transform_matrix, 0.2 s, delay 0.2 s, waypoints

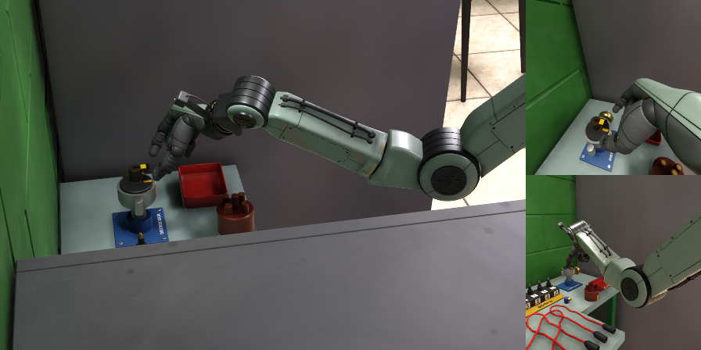R 867 -18 154, 55 22 -81, 37 -93 0, 36, tips 20 18 149, 19 94 150, 8 53 90, -14 48 80. Camera 433 1272 1031, 15 -82 -56, -98 -19 1
matrix: 0.748 0.375 0.548 0.867 0.303 -0.927 0.220 -0.018 0.590 0.002 -0.807 0.154; gripper: 0.036; thumb: 0.020 0.018 0.149; index: 0.019 0.094 0.150; middle: 0.008 0.053 0.090; ring: -0.014 0.048 0.080

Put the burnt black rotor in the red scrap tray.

matrix: 0.745 0.382 0.547 0.868 0.309 -0.924 0.225 -0.016 0.591 0.001 -0.806 0.153; thumb: 0.020 0.019 0.149; index: 0.020 0.095 0.150; ring: -0.013 0.048 0.080
